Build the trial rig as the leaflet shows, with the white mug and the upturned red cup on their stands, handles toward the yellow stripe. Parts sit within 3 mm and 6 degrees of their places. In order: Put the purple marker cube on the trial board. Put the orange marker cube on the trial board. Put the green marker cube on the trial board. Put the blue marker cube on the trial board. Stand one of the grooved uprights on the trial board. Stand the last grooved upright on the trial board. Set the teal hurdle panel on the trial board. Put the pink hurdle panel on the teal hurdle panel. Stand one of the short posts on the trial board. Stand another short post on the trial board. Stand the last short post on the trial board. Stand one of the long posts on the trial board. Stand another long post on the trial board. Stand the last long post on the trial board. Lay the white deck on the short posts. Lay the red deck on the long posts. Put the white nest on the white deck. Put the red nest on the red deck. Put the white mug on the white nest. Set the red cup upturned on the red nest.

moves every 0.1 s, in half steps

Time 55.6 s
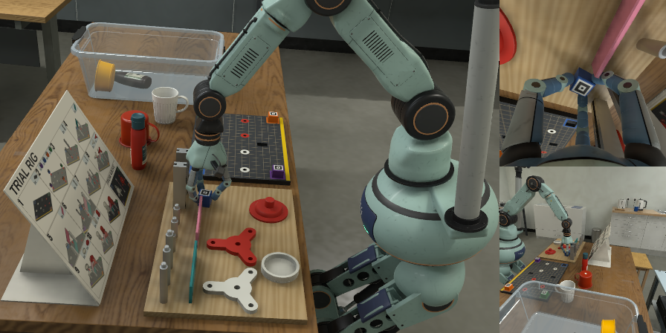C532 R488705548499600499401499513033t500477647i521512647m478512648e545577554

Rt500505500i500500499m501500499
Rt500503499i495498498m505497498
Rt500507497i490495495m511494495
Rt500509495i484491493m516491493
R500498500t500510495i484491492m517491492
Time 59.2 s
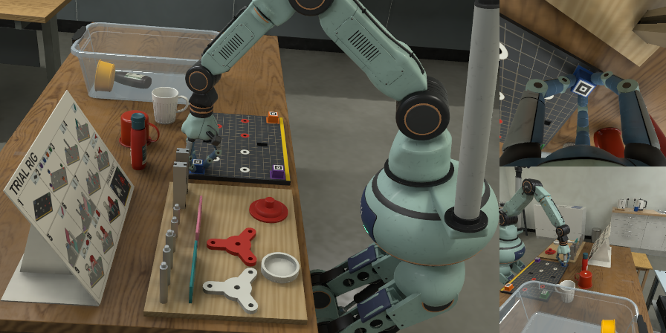C532 R481708587497600500400497498028t500480646i520511647m480512647e541583572

hold
R500502500
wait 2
Rt500504499i491497497m509497497
Rt500499500i499500500m501500500
Rt500498500i502501500m498501500
Rt500496500i503502500m497502500
Rt500491500i507504499m493504499
Rt500491500i507505499m493504499
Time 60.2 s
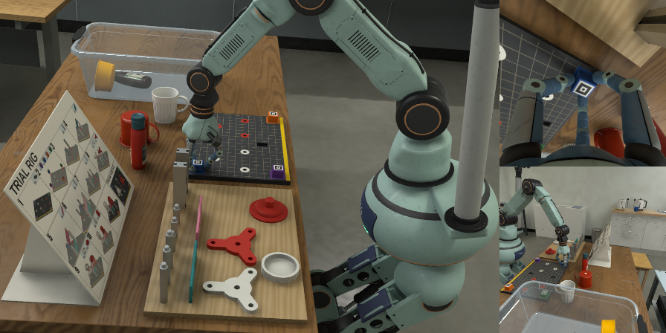C532 R481708587496600500400496498037t500475646i524513647m476514647e541583572

Ri504503500m496502500
Rm499501500
hold
Rt500499501
hold
R500498500
R500490500
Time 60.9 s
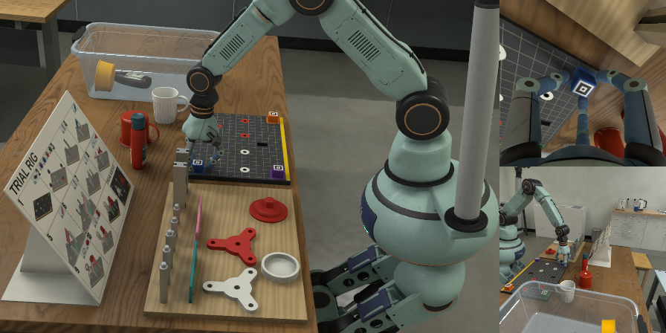C532 R481708587496600500400496498048t500468647i528516647m472516647e541583572

R500474500
R499452497
R499428494
R497414486
R491408476
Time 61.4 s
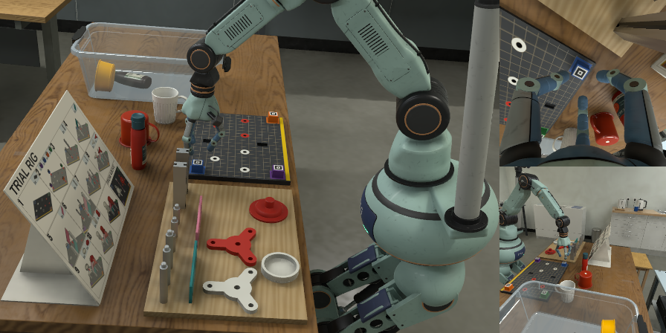C532 R481690585496600500400496498048t500468647i528516647m472516647e548575570

R486414458499500497500
R481428439500500496500
R478446425
R476466421499500497500
R477482427
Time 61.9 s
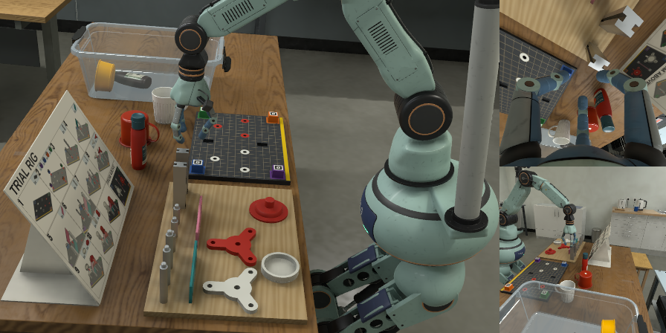C532 R475675567498600500400498498048t500468647i528516647m472516647e552571563

R481498443
R489508465498500499500
R496512483
R497510493
R499506497
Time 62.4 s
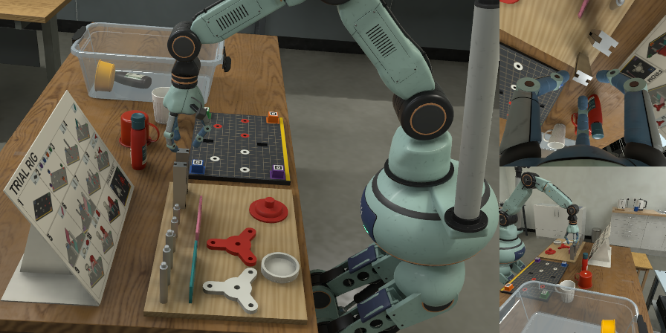C532 R473677560499600499400499499048t500468647i528516647m472516647e550573560

R500504500
hold
hold
hold
R502514501
R502528501503502499500
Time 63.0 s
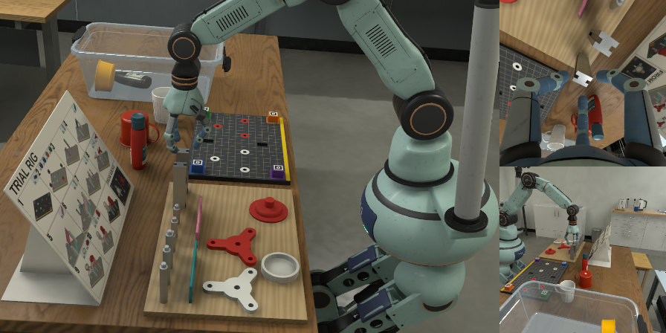C532 R473678560499600499400499499048t500468647i528516647m472516647e549573560

R502532501
R500530500500500500500
R500522500
R500512500
hold
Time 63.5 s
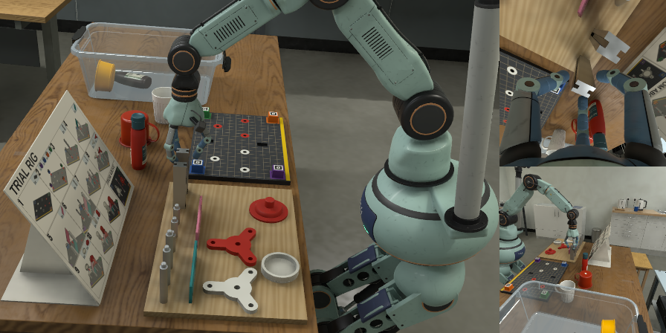C532 R473685560499600500400499499048t500468647i528516647m472516647e546576560

hold
hold
Rt500506500i495497500m504497500
hold
Rt500506500m504497500
R500502500t500506500i495497500m504498500
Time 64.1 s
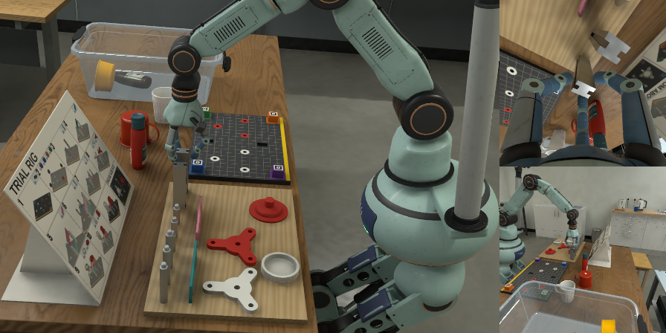C532 R473685560499600500400499499037t500474647i523514647m476513647e546576560

Rt500506500i495497500m504498500
Rt500506500m504498500
Rt500506500i495497500m504498500
Rt500506500i495497500m504498500
Rt500506500i495497500m504498500
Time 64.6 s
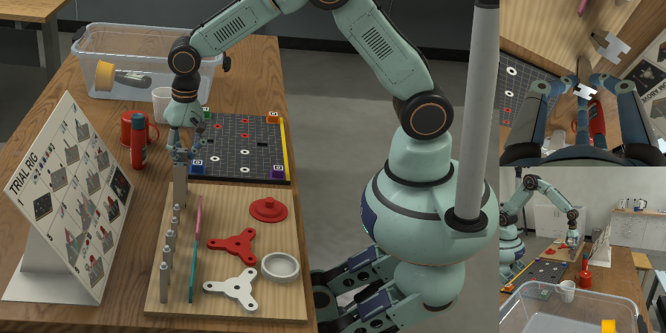C532 R473685560499600500400499499023t500483647i517510647m481511647e546576560

Rt500501500i499499500m504498500
Rt500503498i495497497m504498498
R500500500t500507496i489494494m509495495
Rt500511495i484492492m513493493
Rt500508496i488494494m510495495
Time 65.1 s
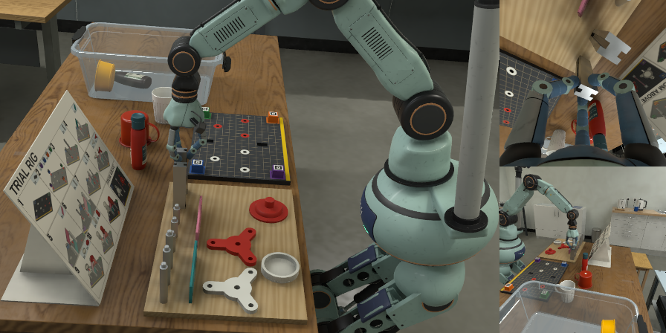C532 R473685560499600500400499499018t500486646i516509646m483509646e546576560

R500492500
R500482500m510495495
R501472503t500506497
R501462510m511496495
R503456533498500499500t500507497i487495494
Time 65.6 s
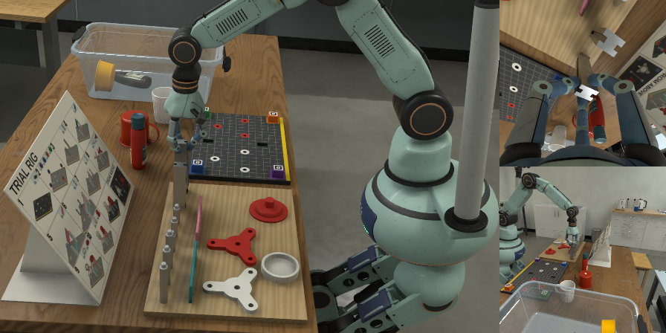C532 R474679562499600500400499499018t500486646i516508646m483509646e549574560

R508460564497500498500t500508496i486494493m513495494
R511470589493500496500t500509496i484493492m515494493
R512482599493500493500
R511492603493500493500
R511500603493500493500
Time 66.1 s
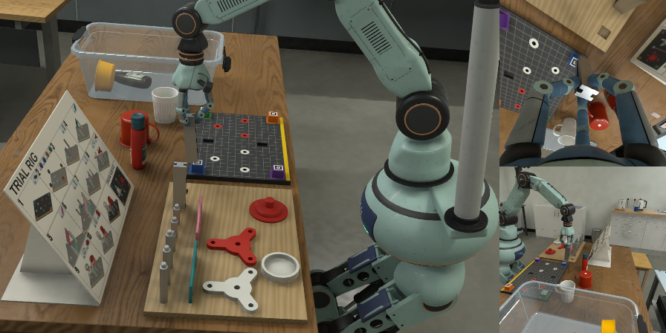C532 R477673587504600493400504499018t500487646i516509646m483509646e550573570

R513502604491500495500
R513502604493500496500
R512502606494500494500
R512502606493500493500
R512506602493500493500i483493491m516494492
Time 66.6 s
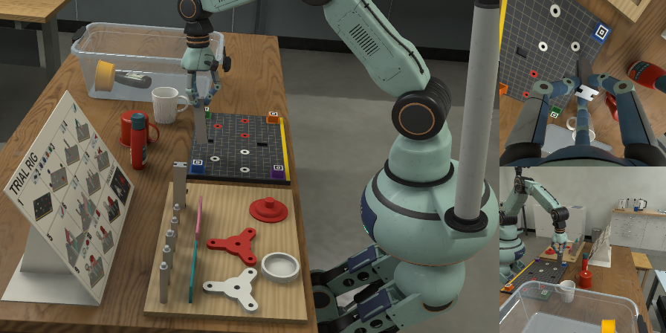C532 R480674615510598486400510498018t500487646i516509646m483509646e546581585

R512510599493500496500
R510514586495500497500
R509518562
R506520536
R504516517
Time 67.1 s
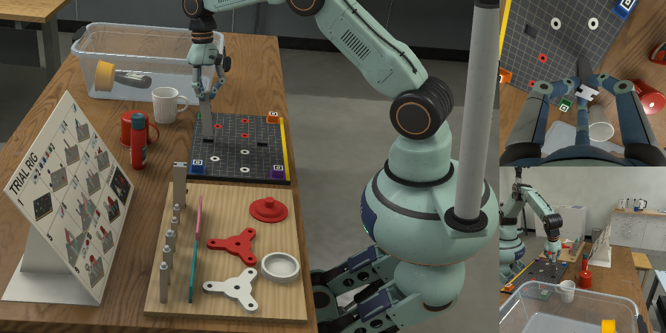C532 R483678632512598482401512498018t500487646i516509646m483509646e544591597

R501512506
R500508500i483494491m516495492
hold
R500500500
hold
hold
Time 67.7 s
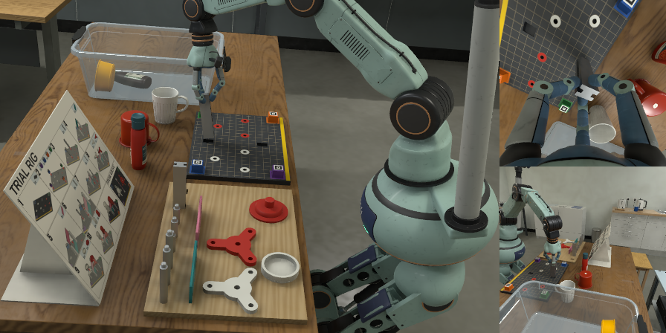C532 R483680632512598483401512498018t500487646i516509646m483509646e543591597

R501506498500498500500
R502512497
R502514497
R500510500
R495506504
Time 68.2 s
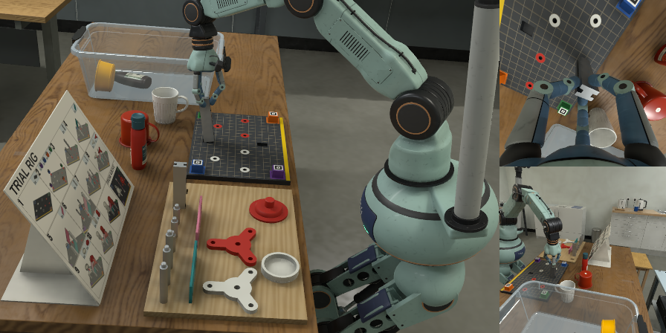C532 R483683632512598483401512497018t500487646i516509646m483509646e543592597

R490502508
R501500503504500509500t500507497i482494491m517495492
R515498495510500518500
R520496487514500518500
R518500483515500514500
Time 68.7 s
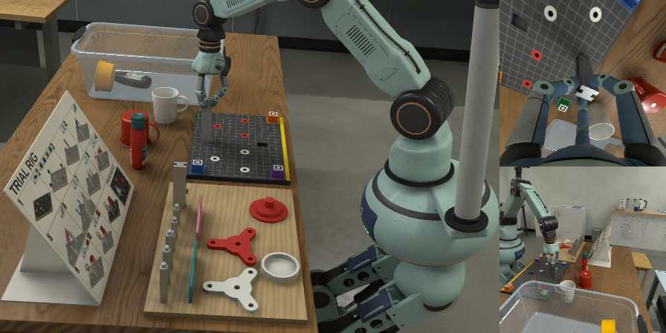C532 R485683631501600490400501497018t500487646i515509646m483510646e547585594

R513502482514500511500
R512504484514500508500
R510504487509500505500
R508506491505500503500
R505506496503500502500
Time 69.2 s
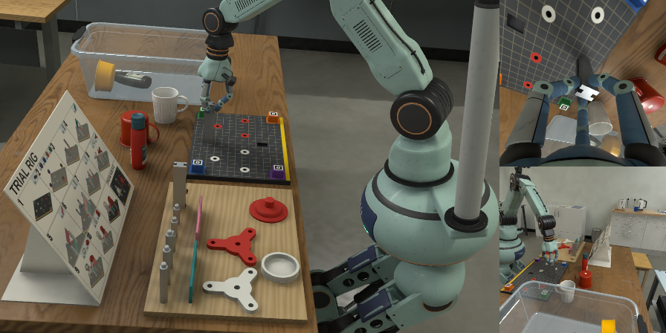C532 R487685628495600499400495497018t500487646i516509646m483510646e551577588

R501504498
R501502498
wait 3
Rt500503498i491497496m509498496
Rt500499500i499500500m501500500
Rt500498500i502501500m498501500
Rt500496500i503502500m497502500
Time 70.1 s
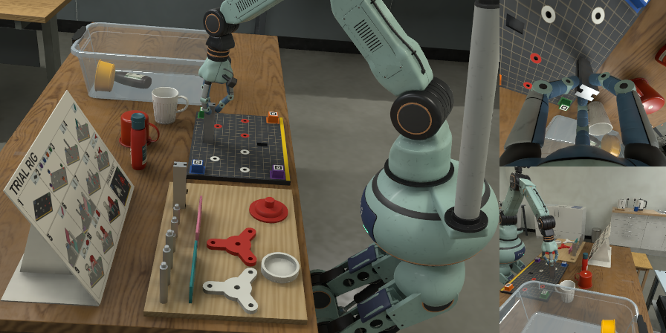C532 R487685628495600499400495497021t500485646i518510647m481510646e551577588

Rt500487500i508505500m491506500
Rt500485500i512507499m488508500
Rt500488501i508505500m492505501
Ri504502500m498501500
hold
Ri499500500
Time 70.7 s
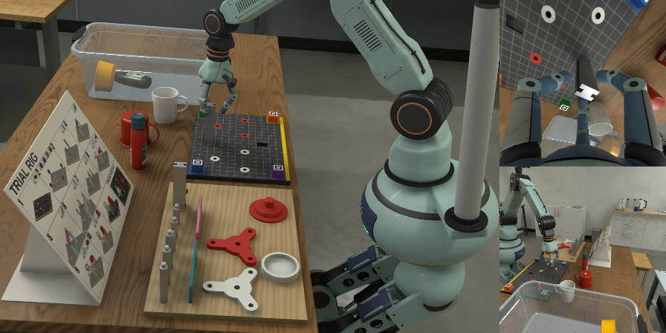C532 R487686628495600499400495497045t500470647i527516646m473515646e551577588

Rm501499500
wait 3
R500488500
R500468500
R497448489
R496430469
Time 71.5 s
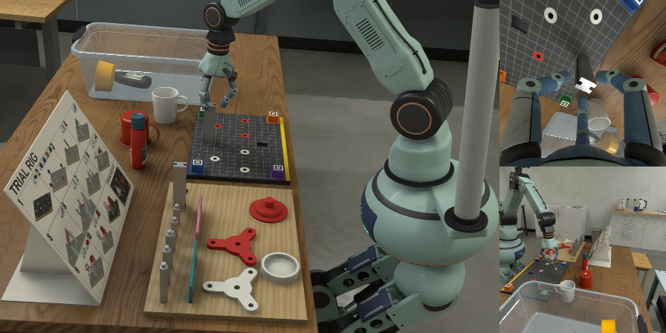C532 R487679627495600499400495497045t500470647i527516646m473515646e554575586

R489432442
R485454413
R483476395499500497500
R483494391
R481504390499502497500
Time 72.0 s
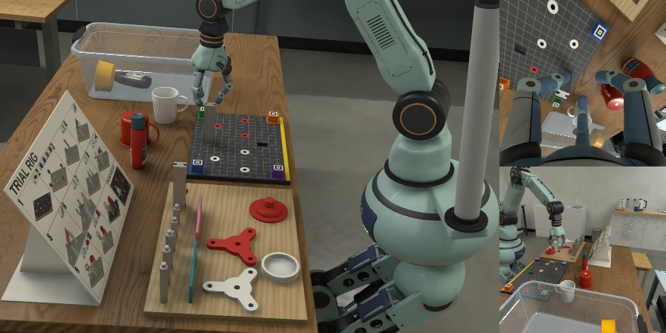C532 R484669604496600500400496497045t500470647i527516646m473515646e558568574

R481506390
R481506390499500497500
R481506390
R481508390498500499500
R482508388498502499500
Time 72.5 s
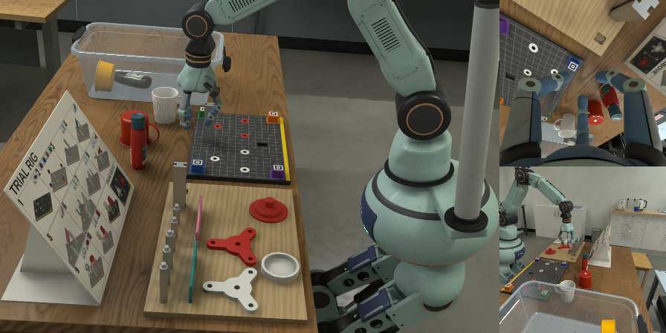C532 R478670574498600500400498498045t500470647i527516646m473515646e556568564

R484508393
R482512392499500497500
R485516403
R488520424
R492518453
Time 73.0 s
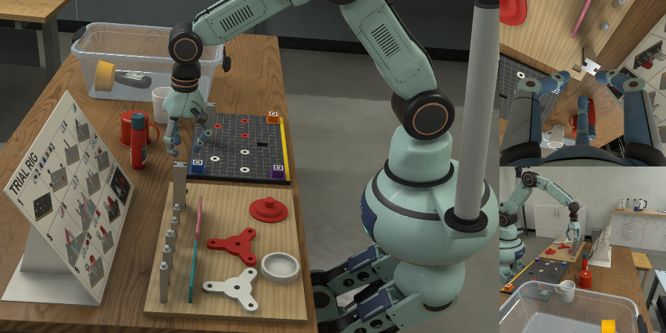C532 R474674548499600500400499499045t500470647i527516646m473515646e551572555

R495516474
R498512487
R500508496
R500506500
hold
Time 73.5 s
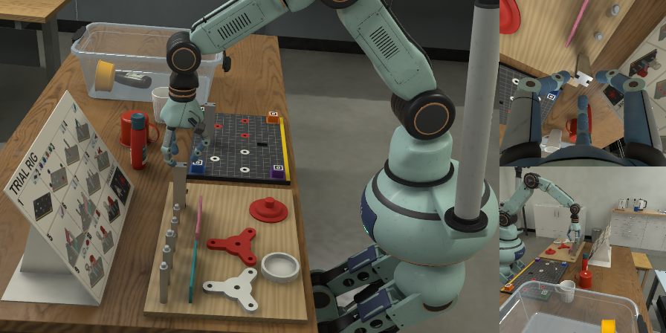C532 R474677544499600500400499499045t500470647i527516646m473515646e549573553

hold
hold
R500514500
R500528500
R501532503
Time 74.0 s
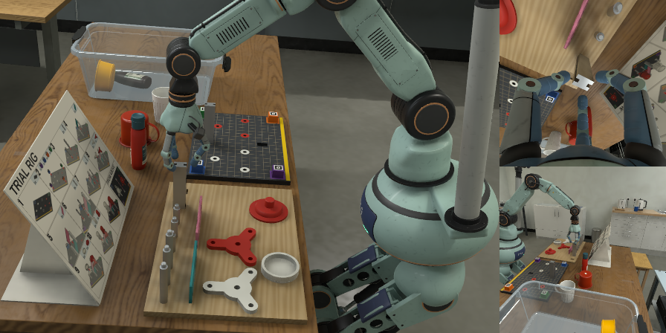C532 R474681544499600500400499499045t500470647i527516646m473515646e548574553

R501528503
R500520500
R501514498
hold
R500502500
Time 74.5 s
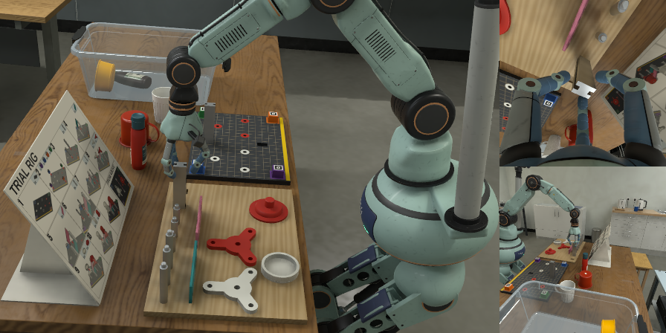C532 R474685544499600500400499499045t500470647i527516646m473515646e546576553

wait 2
Rt500506500i496497500m504498500
hold
Rt500506500
Rt500506500i496498500m504498500
Rt500506500i496498500m504498500
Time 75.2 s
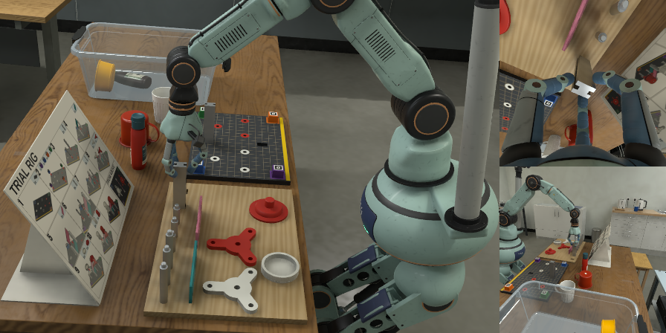C532 R474685544499600500400499499033t500478647i522512646m478513646e546576553

Rt500506500i496498500m504498500
Rt500506500i496498500m504498500
Rt500506499i496498500m504498500
Rt500506499i496498500m504498500
Rt500501500i499500500m504497500
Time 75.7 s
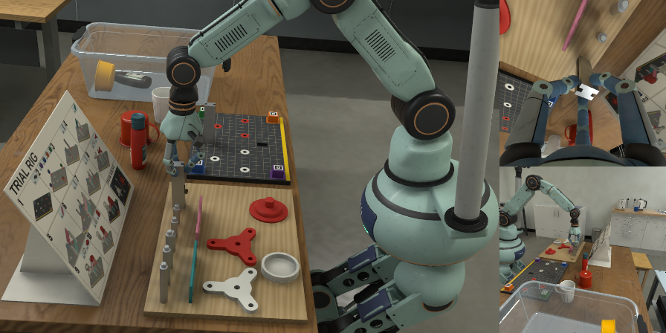C532 R474685544499600500400499499021t500485647i518510647m482510647e546576553

Rt500503499i495497498m504498498
Rt500507497i490494495m509495495
Rt500511494i484491491m514493492
Rt500511494m514493492
R500496500t500508496i487494494m512494494
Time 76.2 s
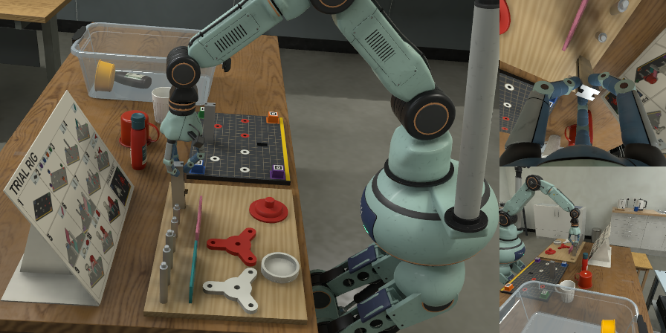C532 R474685544499600500400499499017t500488645i517508646m484509646e546576553

R500486500t500505498i489496496m509496496
R502476501
R506464509i489497495
R512454522t500506497i488496494m511496495
R529456548497500501500t500507496i486495493m512495494
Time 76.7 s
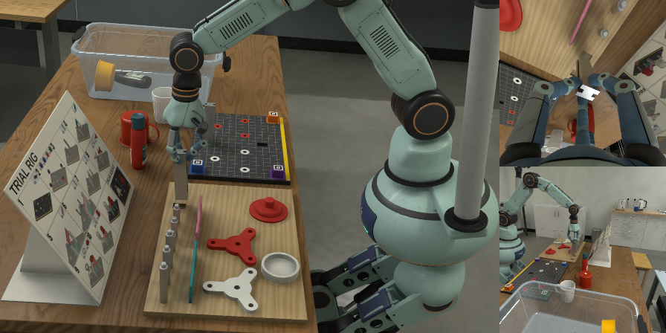C532 R476677547499600499400499499017t500487646i517509646m484509646e550572554

R545466575496502502500t500508496i485495493m514494493
R556478591495502504500t500509495i485494492
R559490595495500504500t500508496m515494493
R557498594494500501500
R557500594494500501500i485495492
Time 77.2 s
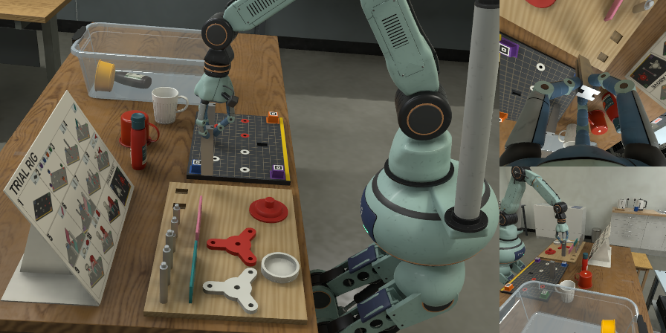C532 R491673572496600494400495500017t500488645i516509646m484509646e563563563

R557500594495500504500
R559498595495500504500
R560500596495500504500
R559500595495500504500
R557500594496500502500
